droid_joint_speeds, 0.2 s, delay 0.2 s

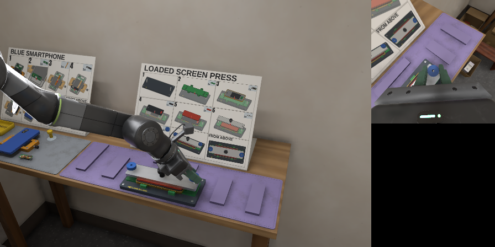R joints 24 28 94 -13 23 19, 554 -310 69, 50 -32 -80, -54 -84 0, 29. Torso joints 287. Base. Camera -33 -709 677, 69 50 -52, 57 -82 -3

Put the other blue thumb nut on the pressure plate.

[-0.01, 0.02, 0.03, -0.04, -0.05, 0.05, 1.00, 0.000, 0.000, 0.000, 0.00]
